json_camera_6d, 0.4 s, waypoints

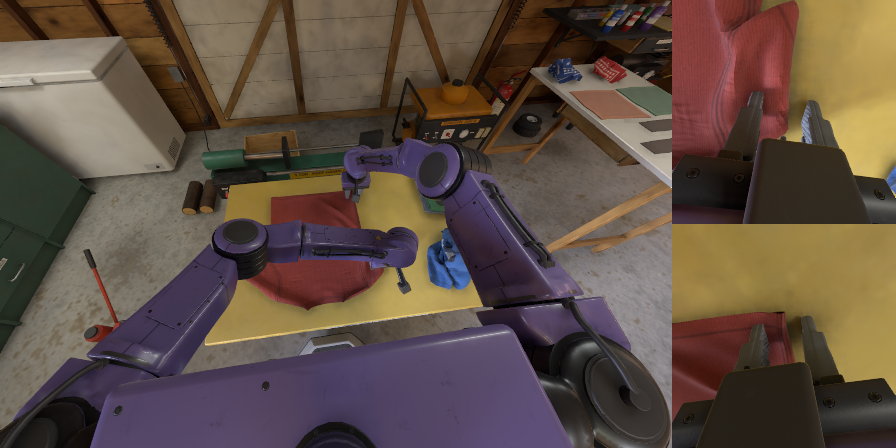R 65 -118 866, -2 35 94, 99 -11 6, 35. L 141 126 711, -3 35 94, 99 -11 7, 41. Base. Head -8 58. Camera 688, 0 -53 -85
{"right": {"position": [0.065, -0.118, 0.866], "rotation": [-0.122, -0.932, 0.343, 0.992, -0.106, 0.062], "gripper": 0.035}, "left": {"position": [0.141, 0.126, 0.711], "rotation": [-0.131, -0.930, 0.343, 0.991, -0.114, 0.071], "gripper": 0.041}, "base": [0.000, 0.000, 0.000], "head": [-0.138, 1.011]}

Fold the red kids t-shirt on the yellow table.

{"right": {"position": [0.064, -0.117, 0.868], "rotation": [-0.121, -0.932, 0.342, 0.992, -0.106, 0.064], "gripper": 0.023}, "left": {"position": [0.139, 0.126, 0.712], "rotation": [-0.131, -0.930, 0.344, 0.991, -0.114, 0.069], "gripper": 0.025}, "base": [0.000, 0.000, 0.000], "head": [-0.139, 1.010]}
